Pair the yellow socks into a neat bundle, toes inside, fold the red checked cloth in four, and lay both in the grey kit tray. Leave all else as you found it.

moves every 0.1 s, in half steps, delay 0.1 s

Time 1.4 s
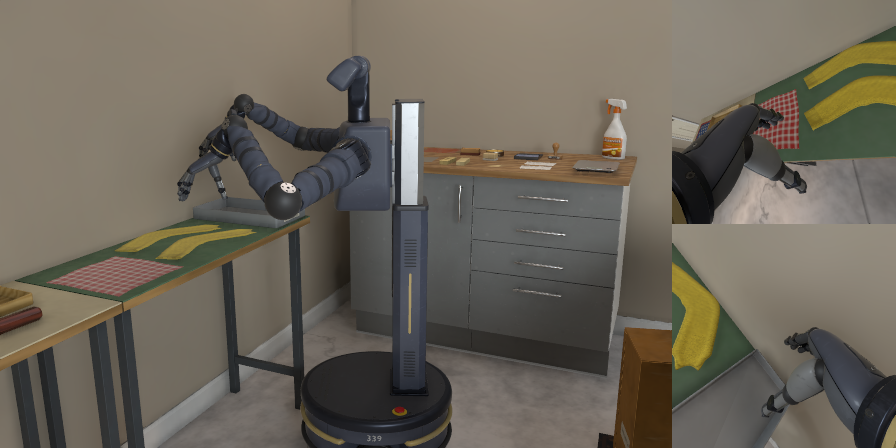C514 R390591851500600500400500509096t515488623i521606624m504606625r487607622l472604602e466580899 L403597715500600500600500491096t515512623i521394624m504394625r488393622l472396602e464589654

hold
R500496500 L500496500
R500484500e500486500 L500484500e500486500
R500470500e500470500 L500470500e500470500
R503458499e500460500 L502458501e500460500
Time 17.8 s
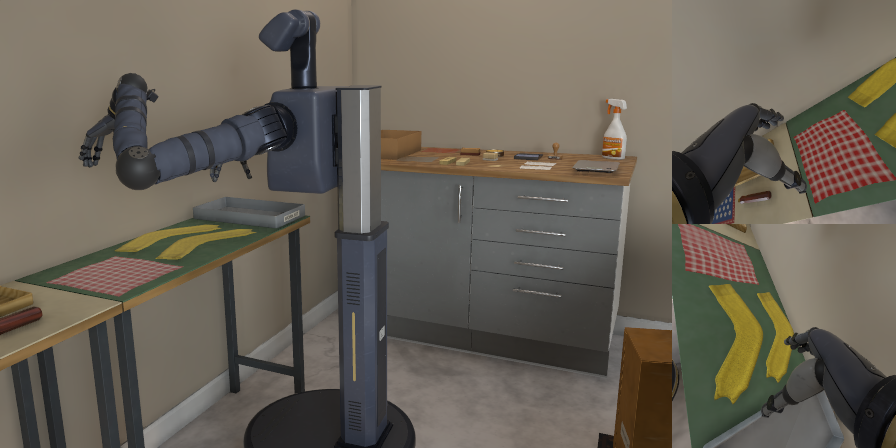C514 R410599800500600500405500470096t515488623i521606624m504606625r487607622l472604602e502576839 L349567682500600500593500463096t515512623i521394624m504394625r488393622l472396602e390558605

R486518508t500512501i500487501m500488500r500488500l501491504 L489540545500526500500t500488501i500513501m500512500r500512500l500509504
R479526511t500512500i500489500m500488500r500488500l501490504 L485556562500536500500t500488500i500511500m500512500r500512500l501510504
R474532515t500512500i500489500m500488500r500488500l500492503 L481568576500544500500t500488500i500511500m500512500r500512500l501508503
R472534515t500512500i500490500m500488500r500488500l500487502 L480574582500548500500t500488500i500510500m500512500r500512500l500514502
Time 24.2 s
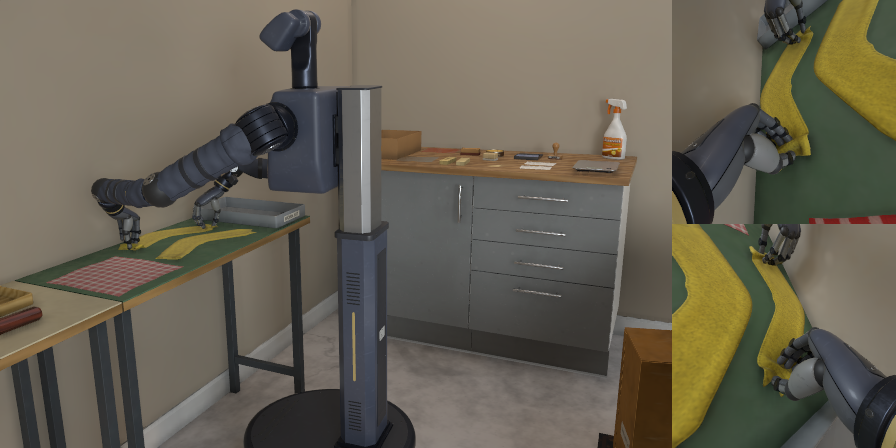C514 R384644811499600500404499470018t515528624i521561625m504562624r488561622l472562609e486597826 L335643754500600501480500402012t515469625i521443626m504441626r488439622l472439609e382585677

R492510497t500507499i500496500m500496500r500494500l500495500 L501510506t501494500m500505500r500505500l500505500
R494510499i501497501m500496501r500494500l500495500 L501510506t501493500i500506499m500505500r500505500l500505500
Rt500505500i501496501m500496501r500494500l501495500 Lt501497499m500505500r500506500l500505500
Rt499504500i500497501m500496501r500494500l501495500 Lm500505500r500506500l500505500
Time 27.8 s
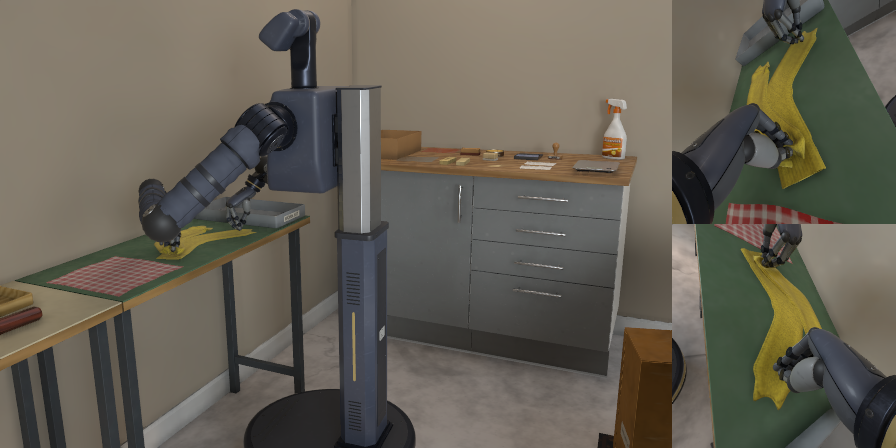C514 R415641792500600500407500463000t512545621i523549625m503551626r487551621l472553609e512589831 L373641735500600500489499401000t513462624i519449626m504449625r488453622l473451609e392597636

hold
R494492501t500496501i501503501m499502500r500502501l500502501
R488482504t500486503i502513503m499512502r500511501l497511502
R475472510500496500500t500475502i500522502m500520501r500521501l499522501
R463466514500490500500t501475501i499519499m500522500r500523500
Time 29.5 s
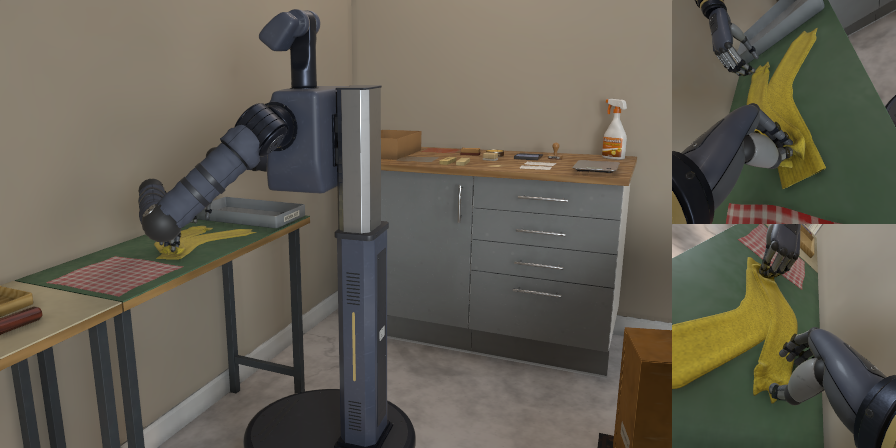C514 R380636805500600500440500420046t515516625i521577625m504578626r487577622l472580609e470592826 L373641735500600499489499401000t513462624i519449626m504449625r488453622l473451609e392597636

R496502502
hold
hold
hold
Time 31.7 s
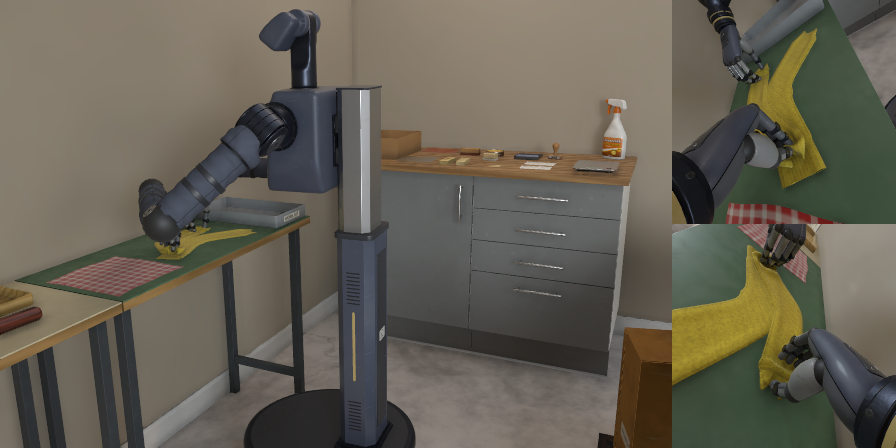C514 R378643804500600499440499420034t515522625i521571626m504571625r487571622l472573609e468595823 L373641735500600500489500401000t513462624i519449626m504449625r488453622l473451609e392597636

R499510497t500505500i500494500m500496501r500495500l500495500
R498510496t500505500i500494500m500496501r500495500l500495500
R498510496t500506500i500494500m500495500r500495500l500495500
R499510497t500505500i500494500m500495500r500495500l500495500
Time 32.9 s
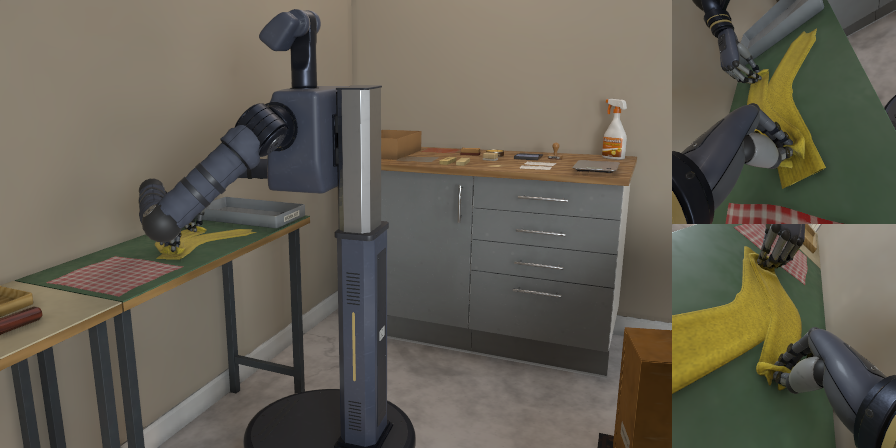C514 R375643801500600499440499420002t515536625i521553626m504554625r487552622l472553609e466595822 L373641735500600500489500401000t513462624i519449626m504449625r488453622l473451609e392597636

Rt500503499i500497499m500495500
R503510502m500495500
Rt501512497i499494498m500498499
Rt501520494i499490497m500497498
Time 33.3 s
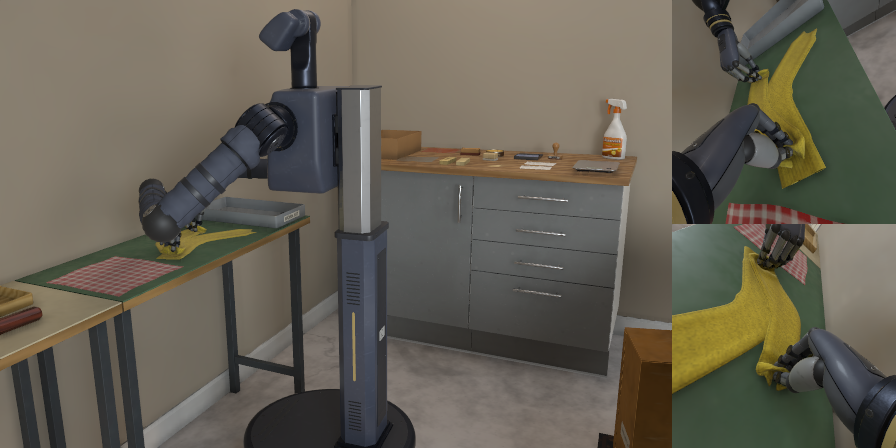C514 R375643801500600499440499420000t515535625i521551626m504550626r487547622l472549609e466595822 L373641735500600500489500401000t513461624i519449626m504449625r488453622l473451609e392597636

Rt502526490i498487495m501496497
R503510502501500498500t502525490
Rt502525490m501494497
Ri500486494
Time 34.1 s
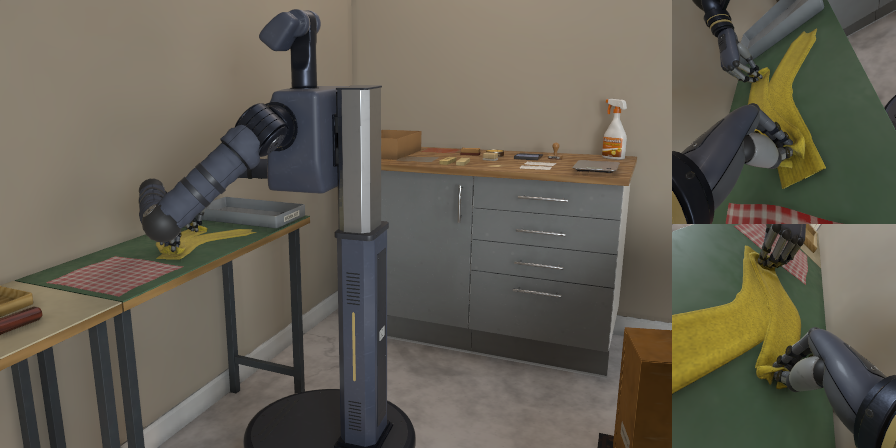C514 R376643801500600500440500420000t515538625i524550626m505551625r487547622l472549609e466595822 L373641735500600500489500401000t513461624i519449626m504449625r488453622l473451609e392597636

R502506501 L497498501
R504498500 L496494502
R510484499 L496486502
R515462498 L495472504
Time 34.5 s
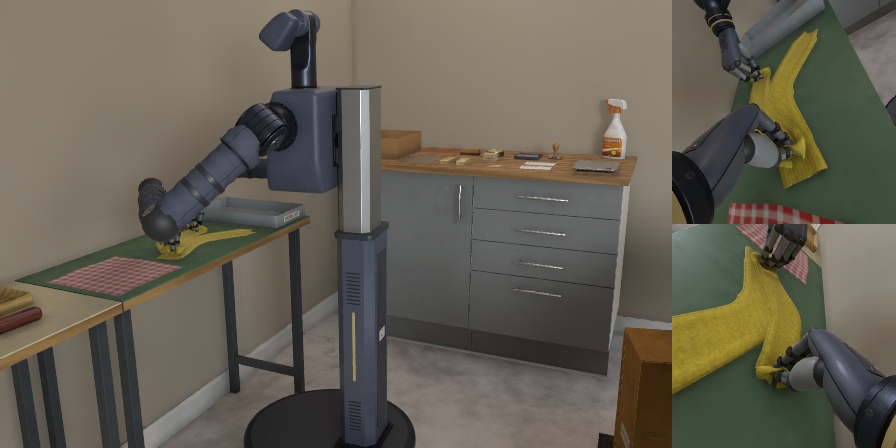C514 R376643801501600500440500420000t514538625i523550626m504551625r487547622l472549609e466595822 L373640735500600499489499401000t513461624i519449626m504449625r488453622l473451609e392597636

R522446495500502500500 L492462505
R529444495500508500500 L491460506
R536454494500516500500 L489466507
R548470495500528500500 L489476507
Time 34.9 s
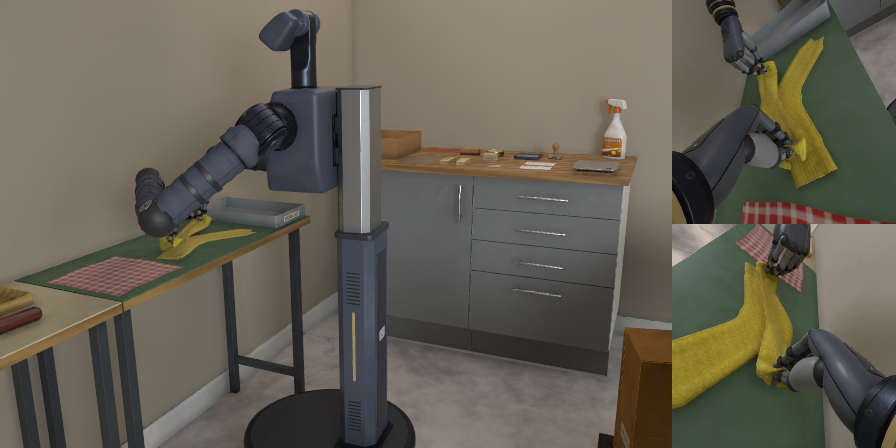C514 R382632800500600500437500423000t514538625i523550626m504551625r487547622l472549609e471593826 L371632736500600500489500401000t513461624i519449626m504449625r488453622l473451609e389595638

R555484494500540500500 L490486505
R560494495500546500500 L491490506
R563500494500546500500 L491496506
R560506490500544500500 L493504503
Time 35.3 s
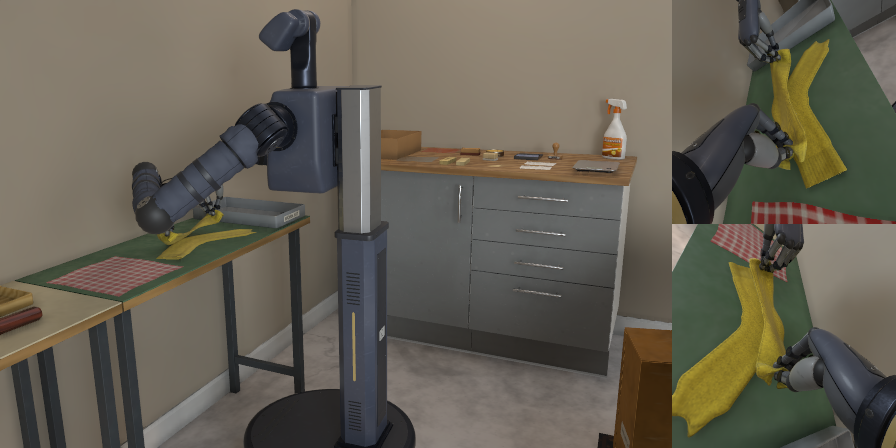C514 R394629799500600501416500445000t514538625i523550626m504551625r487547622l472549609e487591831 L369629738500600500489500401000t513461624i519449626m504449625r488453622l473451609e387593640

R557512488500536500500 L498512499
R553524483498524499500 L508522495
R548532480498514499500 L514532492
R542538479 L518538490
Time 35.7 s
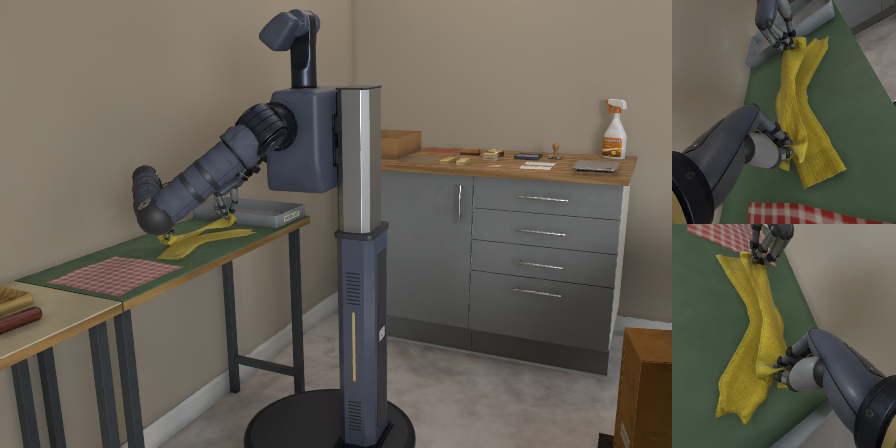C514 R406633796500600500406500466000t514538625i523550626m504551625r487547622l472548609e502589832 L369633737500600499489499401000t513461624i519449626m504449625r488453622l473451609e388594640

R536538480 L519538488
R527530484 L514530490
R516520489 L510520492
R507512497 L505510496
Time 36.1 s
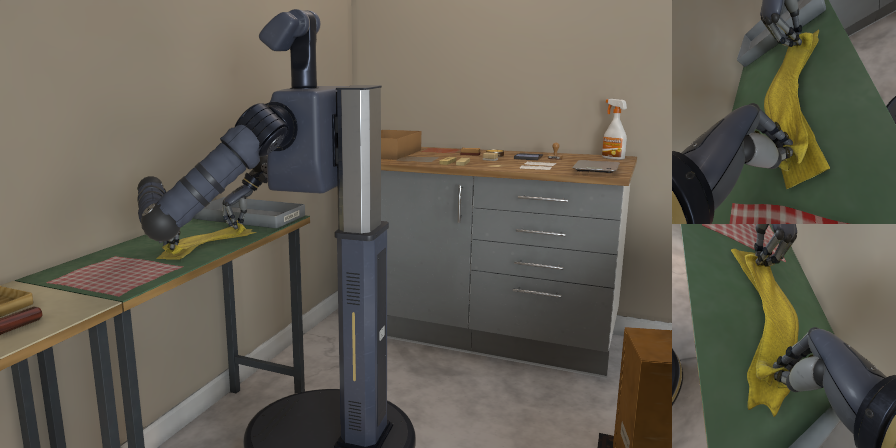C514 R413640792500600500406500467000t514538625i523550626m504551625r487547622l472548609e509589831 L373640735500600499489499401000t513461624i519449626m504449625r488453622l473451609e391597637

hold
L500502500
R500500500
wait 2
R502498501t503523491i497489495m500495497r500501500l500501500 L501498498t504479492i501512495m500504497r500499500l499499500
R503498502t502509496i498501499m499505499r499509501l498509501 L499498497t503492497i502500500m500495500r499491501l497490502
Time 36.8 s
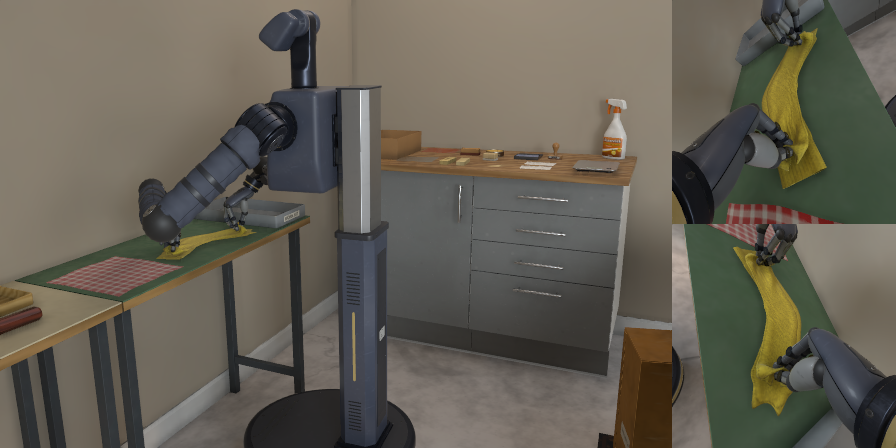C514 R414641791500600500406500467000t514538625i523550626m504551625r487547622l472548609e510589830 L373641735500600500489499401000t513461624i519449626m504449625r488453622l473451609e392597636

R505498503t501488499i500518501m499517500r499520501l497522502 L499498494t502513500i501482501m500483501r498472503l497477502
R508498503t501476500i499524501m500526501r500525500l500529500 L500498493t502524500i500471500m500479500r499473500l501471500
R510496504t501474500i499524499m500522500l501519499 L500496493t501526500i499477499m500478500r501482499
R508496505t500485500r501510499l501510499 L499496490t500515500i500487499r502492498
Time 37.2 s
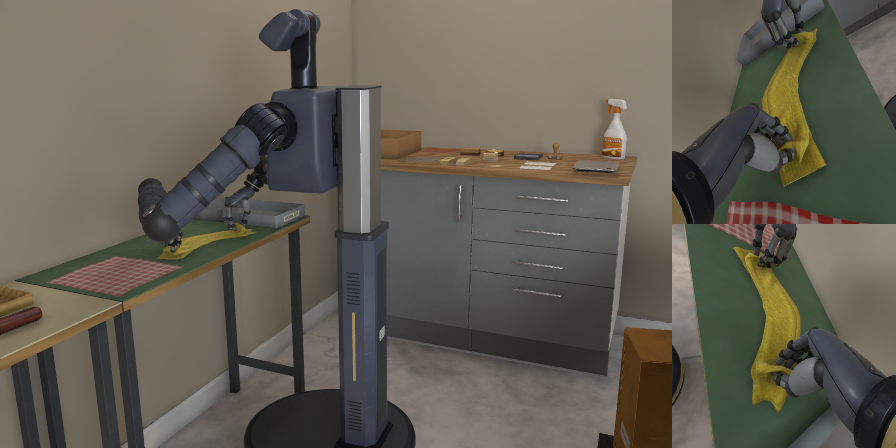C514 R415640792500600500406500467023t515529624i522565627m503568626r486566623l470569611e511588831 L373640734500600499489499401023t515471624i521433627m504434626r486430624l470430611e392597635

R510496506t500495500i499506499r501508499l502506499 L499496490t500505500r501494499l501496499
R510496506m500501500l502504499 L499496490r500496499
R510496504 L498496492
R510496504 L498496492
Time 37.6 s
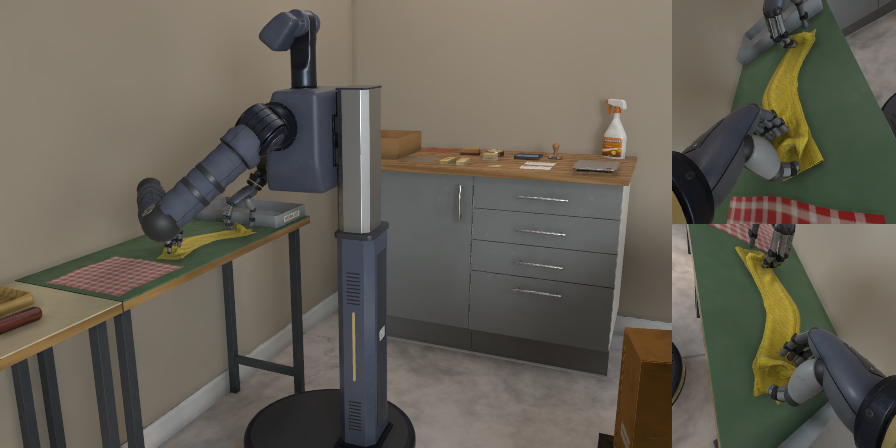C514 R417639793500600500406500467050t515514624i521579625m504580625r488579622l472581609e513585832 L373639732500600500489499401050t515486624i521420626m504420626r487421622l473419609e392596634

R510496506 L498496492
R508498505 L498496492
R507498504 L498498492
R505498503 L499498494
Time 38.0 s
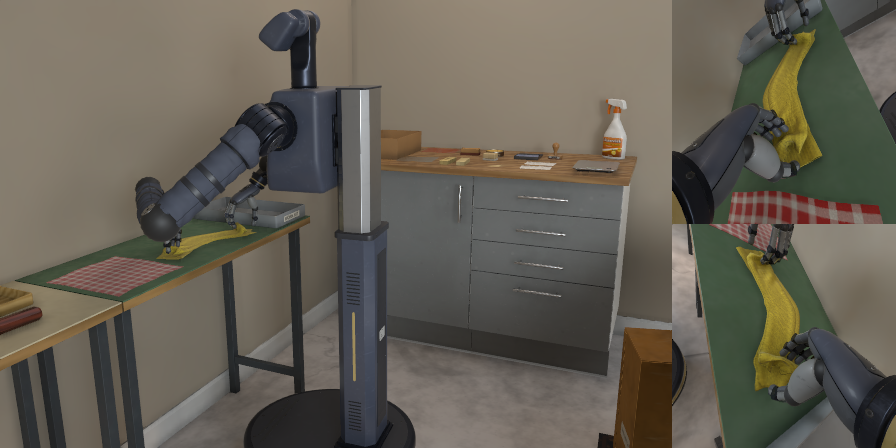C514 R419639794500600500406500467050t515514625i521579625m504580625r488580621l473582609e515583833 L372639730500600499489499401050t515486624i521420626m504420626r487420622l473419609e392596632

hold
hold
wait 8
L501502498
R498512499501498503500 L501512498503500499500
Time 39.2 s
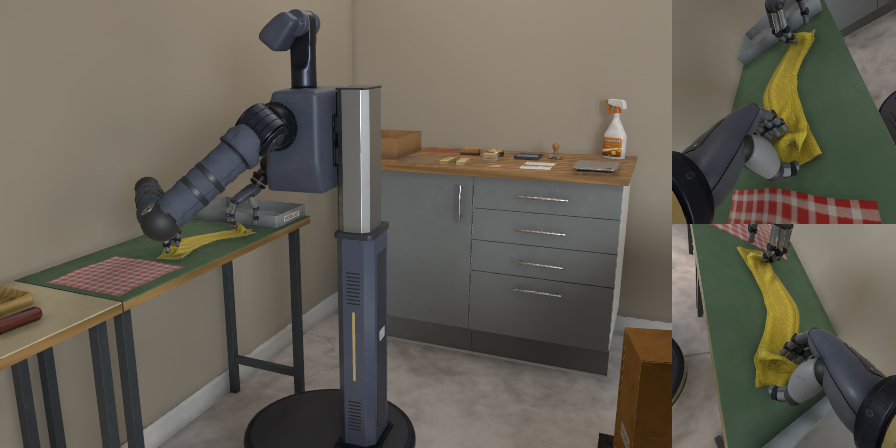C514 R419639795500600500406500467050t515514625i521579625m504580625r488580621l473582609e515582834 L372638729500600499489499401050t515486624i521420626m504420626r487420622l473419609e392595631

R496526500499496506500 L500524500506502499500
R494530499496494507500 L500528500506502499500
R493528500496494507500 L500526500504500500500
R496520500500496504500 L500520500
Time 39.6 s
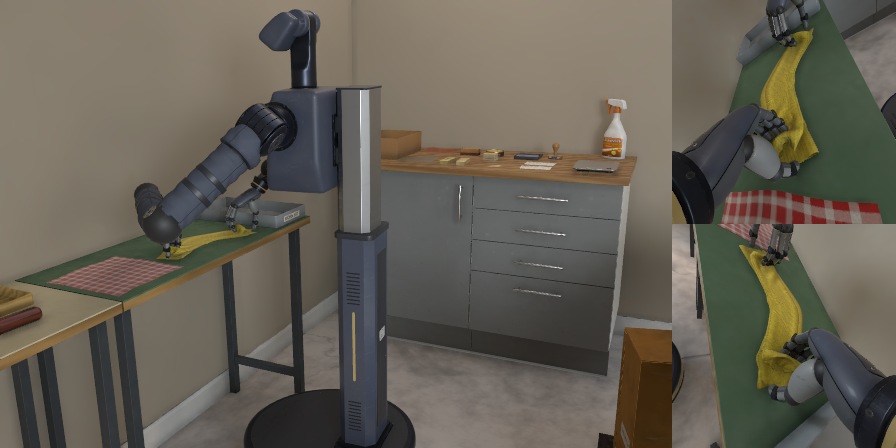C514 R418643794497600499407497465050t515514625i521579625m504580625r488580621l473582609e516583833 L372643729501600502488503401050t515486624i521420626m504420625r487420622l473419609e394597631

hold
R499514502t500503500 L498514499
R500510504 Li500500499
R501508503m501500501 L498512499
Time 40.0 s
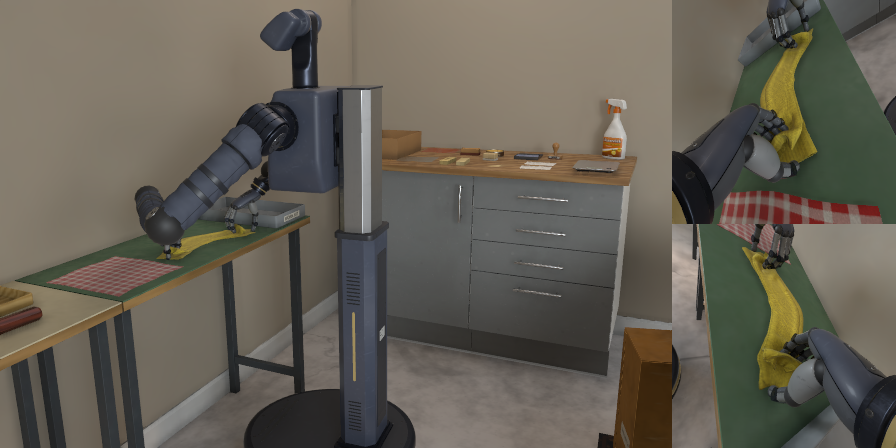C514 R418643794495600499407495463052t515512624i521579625m504579625r488580621l473582609e515584832 L372643730500600504488504401050t515486624i521421626m504421625r487420622l473419609e395597631

R499508502t500505500i500497500m501497500r500497500l500496500 Lt500496500i500503500m500503500r500503500l500503500
R497508501t500506500i500495500m500495500r500495500l500494500 L500510500t500495500i500504500m500505500r500505500l500505500
R496506500i500495500m500495500r500495500l500494500 L499508502i500504500r500505500
R494506499i500495500m500495500r500495500l500494500 L500508504t500495500i500504500m500505500r500505500l500504500
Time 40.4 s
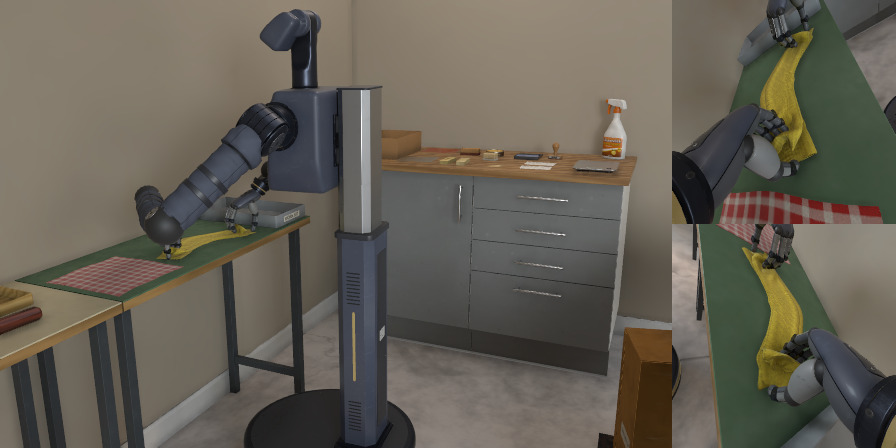C514 R418643794495600499407495463048t515514624i521576625m504576625r488577621l473577609e515584833 L372643730500600504488504401045t515484624i521423625m504424625r487424622l473422609e394597631

R494506499t500505500i500495500m500495500r500495500l500495500 Lt500496500i500504500m500504500r500505500l500505500
R496506500t500505500i500495500m500495500r500495500l500495500 L501508503t500496500i500504500m500504500r500505500l500505500
R496506500t500505500i500495500m500495500r500495500l500495500 L501508503t500496500i500504500m500504500r500505500l500505500
R496506500t500506500i500495500m500495500r500495500l500495500 L500508504t500495500i500504500m500504500r500505500l500505500
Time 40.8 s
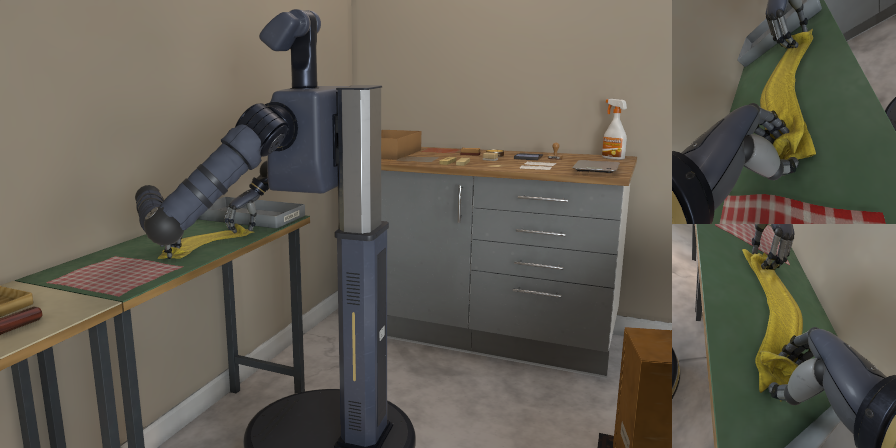C514 R417643794495600499407495463038t515517625i521571625m504571625r488570621l472570609e515584832 L372643731500600504488504401037t515480624i521427625m504429625r487430622l473428609e394598631

R496506500t500506500i500495500m500495500r500495500l500495500 Lt500495500i500504501m500504501r500505500l500505500
R496506500t500506500i500494500m500495500r500495500l500495500 L499508502t500495500i500504501m500504501r500505500l500505500
R496506500t500506500i500494500m500495500r500495500l500495500 L501508503t500495500i500505500m500504500r500505500l500505500
R496506500t500506500i500494500m500495500r500495500l500495500 L501510503498500499500t500495500i500506500m500505500r500505500l500505500
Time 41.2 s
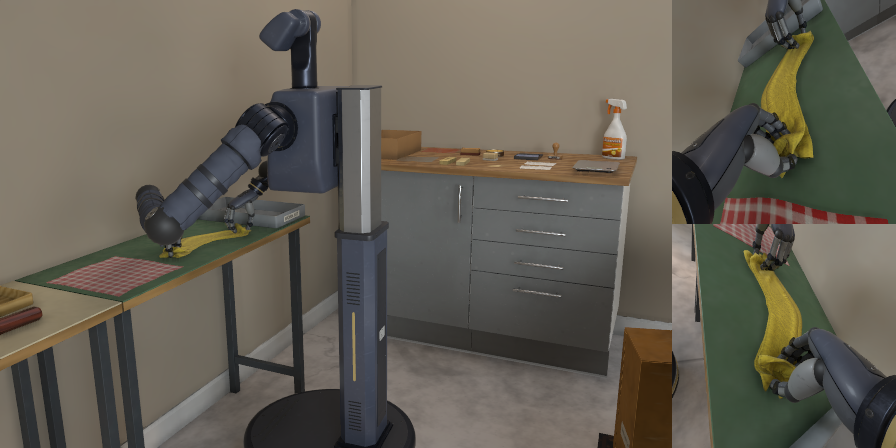C514 R415643793494600498407494463026t515524625i521565626m504564625r488563622l472563609e514586832 L372643732500600505488504401026t515474625i521433626m504434625r487437622l472435609e394598633

R496506500t500506500i500493500m500495500r500495500l500495500 L499510502t500495500i500506500m500505500r500505500l500505500
R498508499t500506499i500493499m500495500r500495500l500495500 L499508502t500495500i500506500m500505500r500505500l500505500
R498508499t499506499i500493499m500495500r500495500l500495500 L501510503t500495500i500507500m500505500r500505500l500505500
R497508501t499506500i500493499m500495500r500495500l500495500 L501510503t500494500i500507500m500505500r500506500l500506500
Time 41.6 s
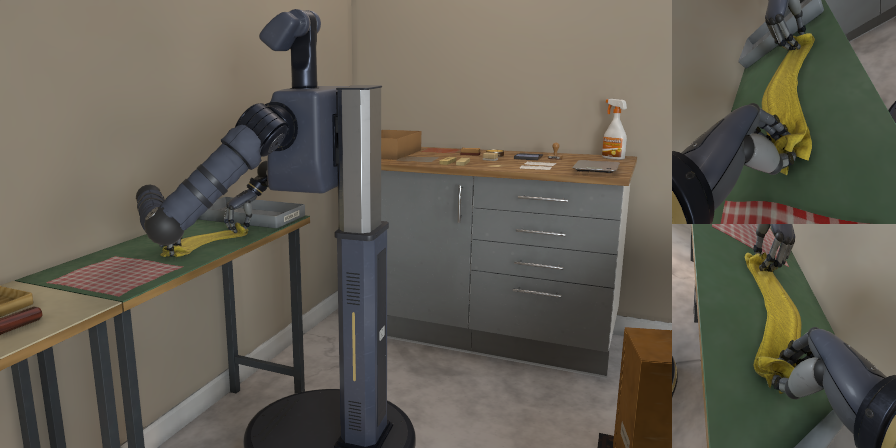C514 R414643793494600498407494463014t516530624i521559626m504559625r488558622l472557609e513587831 L373643733500600505488505401016t515470625i521438626m504438625r487442622l472441609e394598633

R497508501m500495500r500495500l500495500 L500510500t500494500i500507500m500505500r500506500l500506500
R500510500t500505500i500494500m500495500r500495500l501495500 Lt500493499i500508499m500505500r500506500l500506500
Rt500507500i500494500m500495500r500495500l501495500 L499510497t500492499i500503499m500506500r500506500l501506500
R502510501t500508499i500493499m500495500r500495500 Lt500496499m500506499
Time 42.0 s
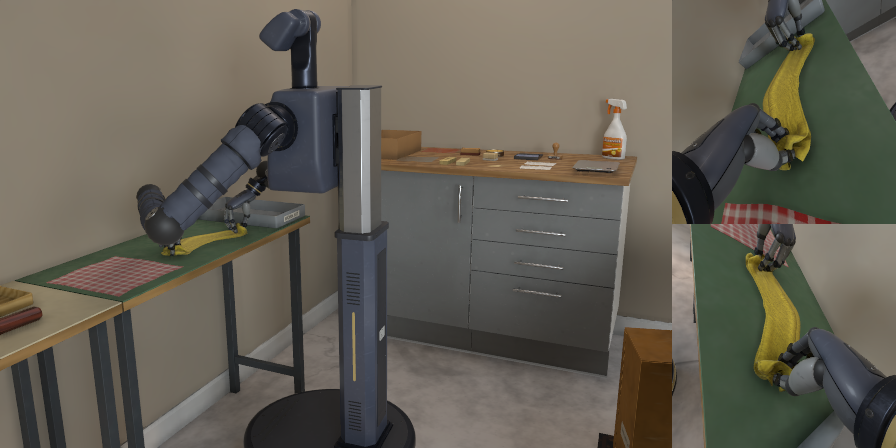C514 R413643793494600498407494463005t515533625i521553626m504554626r488551622l472550609e512587831 L373643734500600505488505401008t515467625i522443627m504443626r487451622l472449610e394598634

Rt500506499i500495499m500499500
Rt501513496i499492497m500496498 Lt501488497i499509498m500503498r500500499l500499500
Rt501521493i498489496m500495498 Lt502480494i499513496m500505497
Rt502527490i498487495m500493497 Lt503475491i499515495m500507497
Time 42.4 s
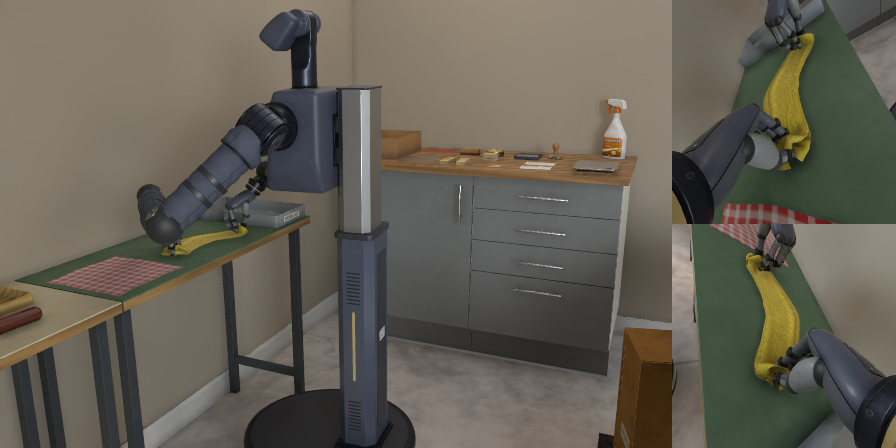C514 R413643793494600498407494463003t515533626i521550625m504553625r488548622l473549609e512588831 L373643734500600505488505401007t515466625i521443627m504444626r487452622l473451610e394598634

Lt502476491i499515494
Ll500501500
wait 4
R497500501500500496500 L499510497498500499500
R492488497503500492500 L499510497501500498500
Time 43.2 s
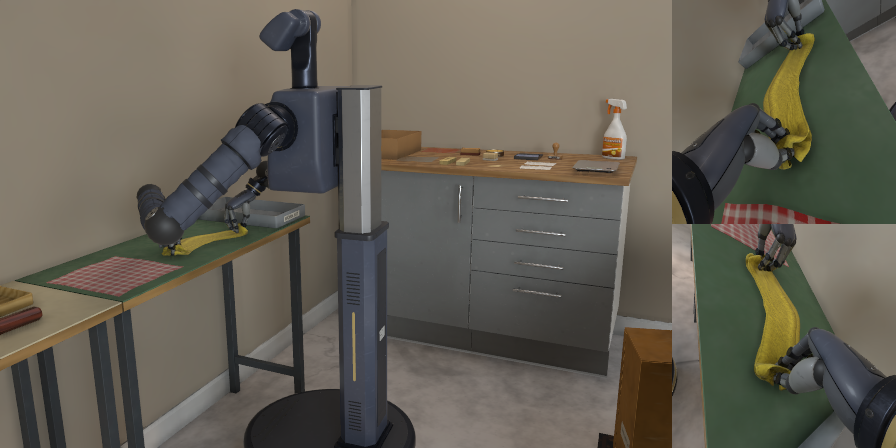C514 R414643792495600498407494463002t515534626i521550626m503552625r488548622l473549609e512588831 L373643734500600505488505401005t515464625i522444626m504444626r487452621l472451610e394598634

R481470493506500487500 L499508494506500499500
R472452488506500483500 L499506494507500500500
R464442482508496479500 L499506494508500498500r501501500
R456442475508488479500 L499504494510500499500t502476491
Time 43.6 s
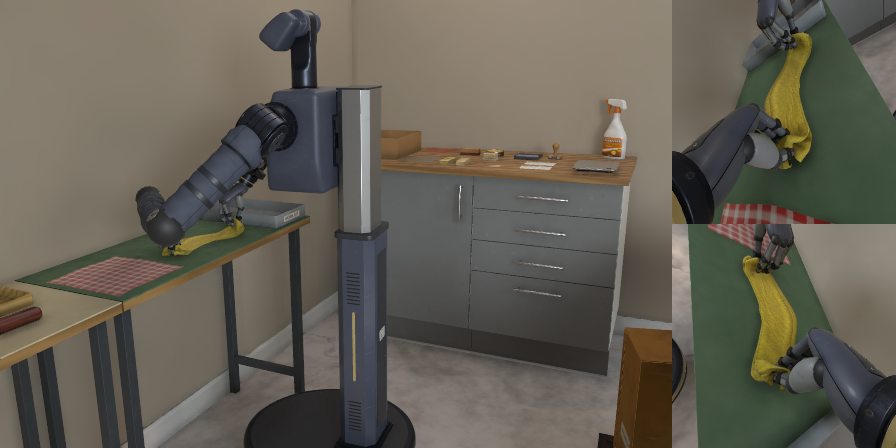C514 R410635791505600502408506462002t515534625i521550626m503552625r488547622l473548609e504590831 L373643734501600510488510401005t515464625i522445626m504444626r487452621l472451610e395599633

R445450471510478480500 L499504497511500497500r500501500
R438462464511470483500 L499502497511500497500
R434478454508464486500 L499500497513500498500m501508496
R437494446507460488500 L499500497513500498500
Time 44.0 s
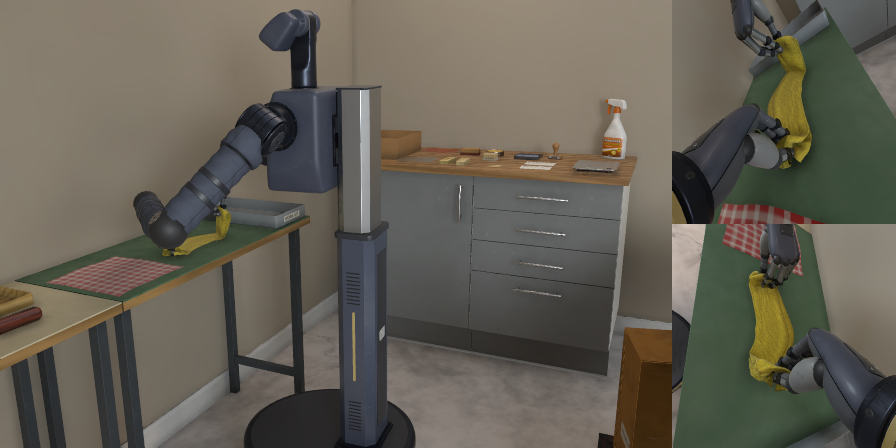C514 R398625784518598512418521447002t515534626i521550626m503552625r488547622l473548609e479593828 L373643734502598518489518402005t515464625i522445626m504444626r487452622l472451610e397600630

R441512440509462489500 L501500498510500499500
R446526438510466492500 L501498498507500500500
R454536441509470494500 L501498498506500499500
R460540447505476496500
